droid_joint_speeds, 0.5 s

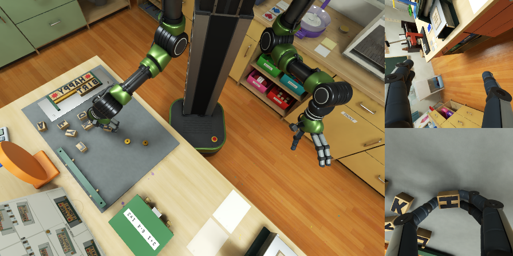R joints 42 -6 87 -38 -63 -109, 313 -509 35, 0 0 -100, 18 98 0, 35, tips 0 -26 145, 12 26 146, -12 26 146. L joints 10 -12 124 0 -100 -1, 495 295 251, 77 14 -62, -61 -9 -78, 126, tips 0 75 145, 12 -74 147, -12 -74 147. Torso joints 765. Base. Camera 679 -203 869, -41 10 -91, 2 99 10

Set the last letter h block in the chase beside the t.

[0.20, 0.00, 0.17, 0.05, -0.14, -0.12, 0.84, 0.000, 0.000, 0.000, 0.000, 0.000, 0.000, 0.000, 0.000, 0.000, 0.00, 0.00, 0.00, 0.00, 0.00, 0.00, 0.00, 0.000, 0.000, 0.000, 0.000, 0.000, 0.000, 0.000, 0.000, 0.000, 0.000, 0.000, 0.000, 0.000]
